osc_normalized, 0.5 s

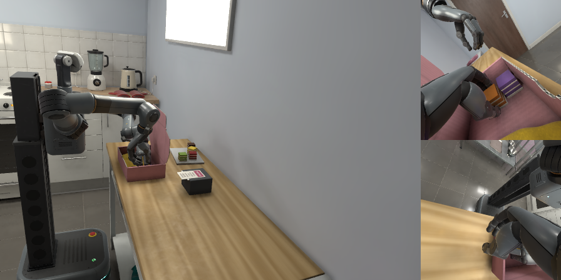R 358 -378 945, 37 -7 -93, -83 42 -36, 26, tips 17 25 123, 25 68 124, 6 68 124, -15 69 121. L 387 -219 833, 1 -30 -95, -1 95 -30, 38, tips 16 -18 124, 26 -73 125, 6 -72 125, -13 -41 61. Base. Camera 137 -1598 1478, 38 87 -32, 92 -37 9

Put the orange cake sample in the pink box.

[0.000, 0.000, 0.000, 0.000, 0.000, 0.000, 0.46, 0.000, 0.000, 0.000, 0.000, 0.000, 0.000, 0.000, 0.000, 0.000, 0.000, 0.000, 0.000, -0.001, 0.018, 0.002, 0.000, 0.000, 0.000, 0.09, 0.003, 0.034, 0.004, 0.000, -0.031, 0.002, 0.000, -0.035, 0.004, 0.000, 0.000, 0.000, 0.000, 0.000, 0.000]
